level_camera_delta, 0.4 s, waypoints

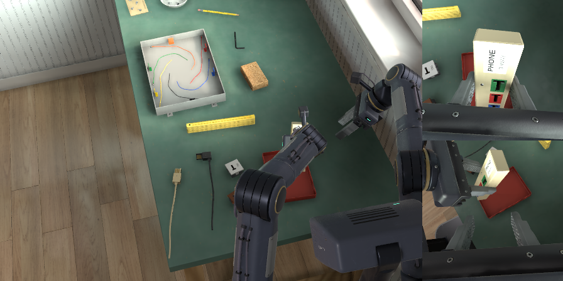R 288 1268 988, -59 81 -1, 26 21 94, 55. L 172 1352 990, -2 84 55, 100 6 -5, 47. Camera 1533, -5 80 60, 100 6 0

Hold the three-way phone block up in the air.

R457498499474486491500 L509490470519532526490
